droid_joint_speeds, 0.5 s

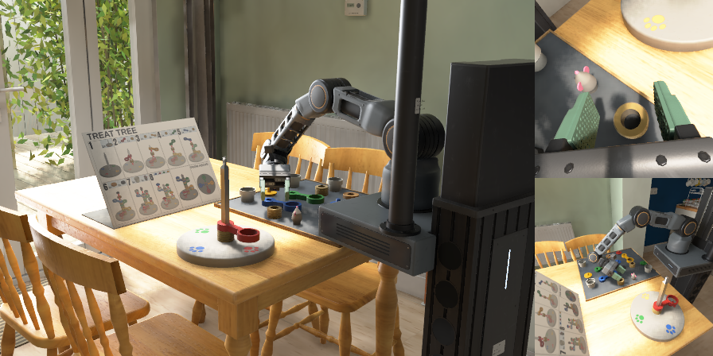R joints 0 70 64 31 100 24, 499 92 83, -71 51 -49, 58 82 0, 60. Torso joints 508. Base. Camera -903 1136 592, 78 -57 -25, -59 -81 0

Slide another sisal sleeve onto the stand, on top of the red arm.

[0.00, 0.06, -0.06, 0.00, 0.00, 0.00, 0.36, 0.000, 0.000, 0.000, 0.000]
